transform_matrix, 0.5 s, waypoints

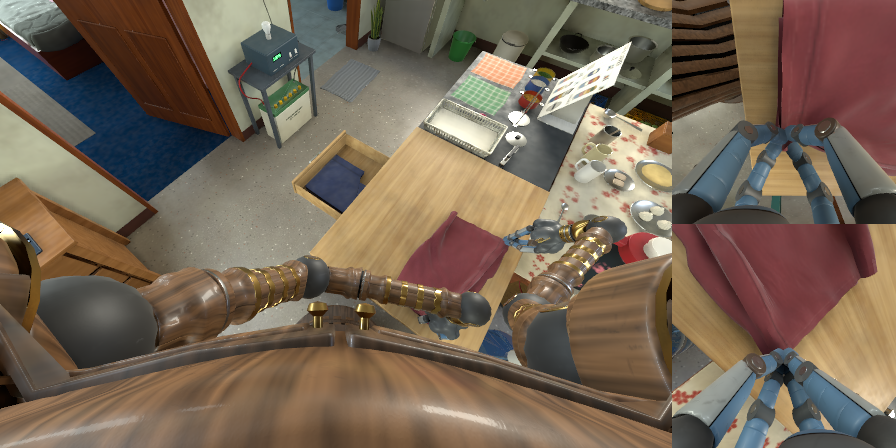R 496 -690 157, 24 35 -91, 90 -43 7, 0, tips 0 -10 182, 10 -1 184, 0 9 183, -9 0 183. L 186 -336 154, 0 0 -100, 98 18 0, 5, tips 0 14 175, 7 2 171, 1 -11 174, -14 -1 174. Base. Camera 96 -4 1077, 44 2 -90, 4 -100 0
right matrix: 0.363 0.900 0.240 0.496 0.833 -0.429 0.350 -0.690 0.418 0.073 -0.906 0.157; gripper: 0.000; thumb: 0.000 -0.010 0.182; index: 0.010 -0.001 0.184; middle: 0.000 0.009 0.183; ring: -0.009 0.000 0.183
left matrix: -0.179 0.984 0.002 0.186 0.984 0.179 0.001 -0.336 0.000 0.002 -1.000 0.154; gripper: 0.005; thumb: 0.000 0.014 0.175; index: 0.007 0.002 0.171; middle: 0.001 -0.011 0.174; ring: -0.014 -0.001 0.174
base: 0.000 0.000 0.000

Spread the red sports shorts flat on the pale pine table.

right matrix: 0.363 0.900 0.240 0.494 0.833 -0.429 0.350 -0.694 0.418 0.073 -0.906 0.152; thumb: 0.000 0.003 0.174; index: -0.010 0.000 0.173; middle: 0.000 -0.010 0.173; ring: 0.011 0.000 0.172
left matrix: -0.179 0.984 0.002 0.186 0.984 0.179 0.000 -0.338 0.000 0.002 -1.000 0.149; gripper: 0.000; thumb: 0.000 0.014 0.174; index: 0.010 0.000 0.173; middle: 0.001 -0.009 0.173; ring: -0.010 0.000 0.173
